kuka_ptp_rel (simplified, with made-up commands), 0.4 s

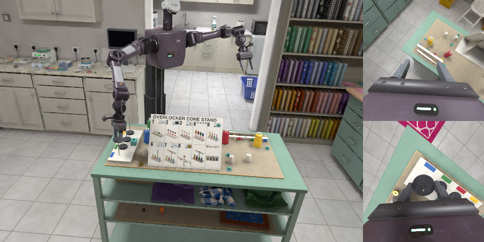R joints 72 74 -104 58 -59 5 -7, 395 -652 947, -1 -12 -99, -100 9 0, 58. L joints 115 65 -100 101 -68 -1 -67, 604 296 1280, 56 -14 -82, -26 -97 0, 71. Torso joints 900. Base. Camera 1672 -1302 1808, -65 60 -46, 66 75 4

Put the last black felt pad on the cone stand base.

R: PTP_REL {A1 -4.43, A2 -3.31, A3 -2.08, A4 5.21, A5 5.68, A6 -16.45, A7 8.84}
R: GRIP(56.6)
L: PTP_REL {A1 -0.01, A2 -0.06, A3 -0.01, A4 -0.04, A5 0.00, A6 -0.01, A7 0.02}
